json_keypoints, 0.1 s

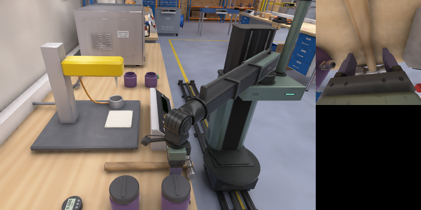R 625 -588 880, 0 0 -100, -100 1 0, 68. Camera 1109 -688 1412, -86 6 -51, 6 100 3
{"arm": {"points": [625.2, -588.2, 1000.0, 668.9, -588.4, 879.9, 580.9, -587.8, 880.1]}}

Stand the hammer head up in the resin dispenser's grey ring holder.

{"arm": {"points": [625.2, -588.2, 997.0, 668.9, -588.4, 876.9, 580.9, -587.8, 877.1]}}
